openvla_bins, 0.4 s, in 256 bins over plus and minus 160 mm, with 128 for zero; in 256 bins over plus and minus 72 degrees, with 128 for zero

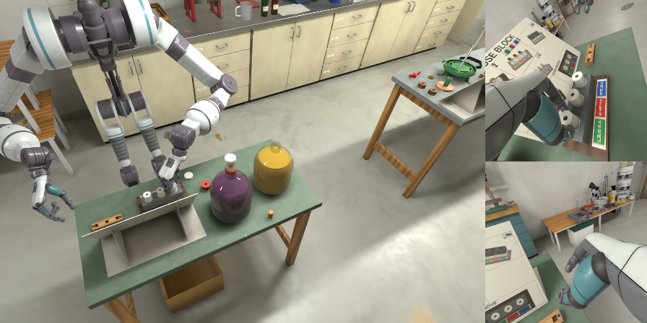R -709 204 1190, 62 66 42, -30 70 -65, 24, tips 21 27 153, 22 89 155, 8 54 93. L -325 108 1372, 2 68 73, 48 -65 59, 15, tips 21 -33 153, 24 -81 155, 9 -55 79. Base. Camera 1185, 1 -68 -74

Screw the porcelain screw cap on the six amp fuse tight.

128 128 128 128 128 128 52 128 128 128 128 128 128 128 128 128 128 127 128 127 176 180 0 128 128 128 128 128 128 128 128 128 128 128 128
